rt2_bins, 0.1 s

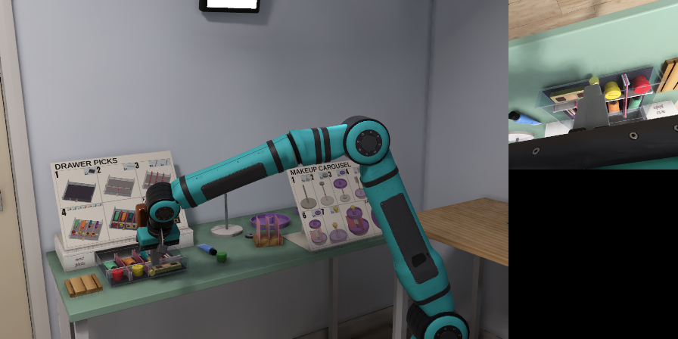R 693 510 84, 45 -15 -88, 33 94 1, 0. Base. Camera -419 1305 618, 66 -73 -20, -75 -67 -2

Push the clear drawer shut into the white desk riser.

0 131 127 118 128 128 128 255 128 128 128
